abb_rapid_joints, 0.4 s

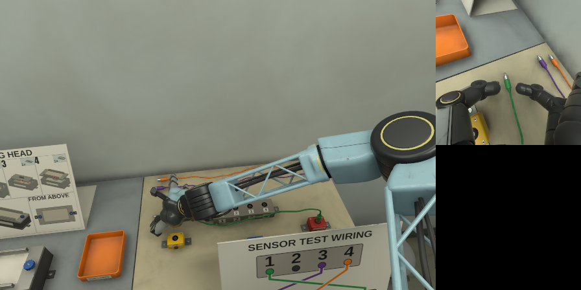R joints 24 79 63 112 46 -29 -38, 706 390 902, 38 57 -73, 89 -43 13, 27, tips 0 -27 157, 30 125 157, 0 24 160, -30 122 159. Torso joints 618. Base. Camera 169 183 1719, 72 1 -69, -3 -100 -4
MoveAbsJ [24.0,79.5,62.5,112.2,45.5,-28.7,-38.2], vmax, fine, tool0;
g_MoveTo 26.9;
Set_thumb [0.0,-26.5,157.5];
Set_index [30.3,124.7,156.9];
Set_middle [0.0,23.7,160.2];
Set_ring [-30.3,122.2,159.3];
Set_torso [618.2];
Set_base [0.0,0.0,0.0];

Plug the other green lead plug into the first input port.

MoveAbsJ [24.1,81.6,63.3,112.0,42.6,-29.9,-36.9], vmax, fine, tool0;
g_MoveTo 27.2;
Set_thumb [0.0,-26.7,157.6];
Set_index [30.3,125.0,156.4];
Set_middle [0.0,23.4,159.5];
Set_ring [-30.3,125.7,155.8];
